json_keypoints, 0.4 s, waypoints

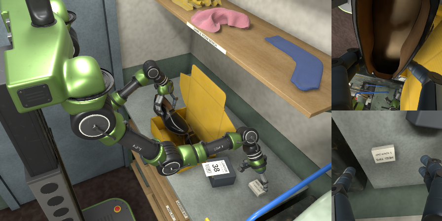R 706 -374 978, 26 -2 -97, 6 100 0, 122, tips 0 -70 146, 12 69 146, -12 69 146. L 497 101 1073, -6 -38 -92, 98 15 -13, 59, tips 0 36 145, 12 -39 146, -12 -42 146. Base. Camera 17 -794 1975, 35 66 -67, 90 -45 2
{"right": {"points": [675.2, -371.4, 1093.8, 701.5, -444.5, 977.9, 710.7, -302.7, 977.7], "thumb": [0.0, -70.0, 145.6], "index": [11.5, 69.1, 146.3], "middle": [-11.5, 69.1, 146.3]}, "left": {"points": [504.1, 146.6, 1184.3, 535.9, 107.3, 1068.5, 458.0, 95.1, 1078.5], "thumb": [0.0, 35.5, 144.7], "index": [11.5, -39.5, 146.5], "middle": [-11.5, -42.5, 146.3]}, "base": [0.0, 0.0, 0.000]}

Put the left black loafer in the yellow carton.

{"right": {"points": [675.3, -371.7, 1093.6, 701.6, -444.8, 977.8, 710.8, -303.0, 977.6], "thumb": [0.0, -70.3, 145.5], "index": [11.5, 69.2, 146.3], "middle": [-11.5, 69.2, 146.3]}, "left": {"points": [511.7, 86.8, 1174.1, 528.8, 41.3, 1059.7, 464.4, 43.5, 1067.5], "thumb": [0.0, 8.9, 136.7], "index": [11.5, -16.5, 142.5], "middle": [-11.5, -17.7, 142.6]}, "base": [0.2, 0.0, 0.000]}
